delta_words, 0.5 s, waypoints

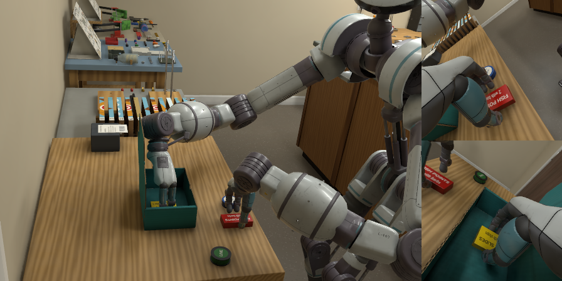R -72 781 1149, 1 100 0, 21 0 -98, 47, tips 22 23 153, 30 90 155, 5 90 155. L 159 776 1114, 0 100 0, 23 0 -97, 61, tips 21 -17 153, 30 -98 155, 6 -99 155. Base. Camera 1610, 4 43 90, 100 -9 0

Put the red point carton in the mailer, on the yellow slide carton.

R right 1 up 1 open 13t500493500i500509500m500508500 L left 1 down 9 near 1 tipaway 0 close 33t500491500i500512500m500511500 B500500500
